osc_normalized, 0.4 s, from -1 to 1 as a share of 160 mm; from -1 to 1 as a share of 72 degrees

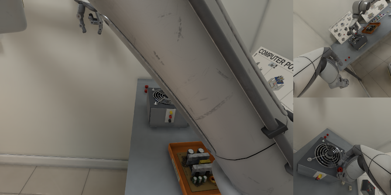R 536 -212 113, 4 0 -100, 85 52 3, 21, tips 15 31 134, 26 68 135, 6 68 135, -11 47 60. L 497 255 272, 0 0 -100, -56 83 0, 31, tips 13 -18 134, 16 -84 136, 7 -47 80, -11 -43 71. Base. Camera -1 -447 438, 69 52 -50, 63 -77 7

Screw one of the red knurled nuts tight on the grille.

[0.002, -0.011, -0.003, 0.000, 0.005, 0.659, 0.58, 0.000, 0.000, 0.000, 0.000, 0.000, 0.000, 0.000, 0.000, 0.000, 0.000, -0.009, 0.047, 0.001, -0.002, 0.000, 0.000, 0.000, 0.000, 0.39, 0.000, 0.000, 0.000, 0.000, 0.000, 0.000, 0.000, 0.000, 0.000, 0.000, 0.000, 0.000, 0.000, 0.000, 0.000]
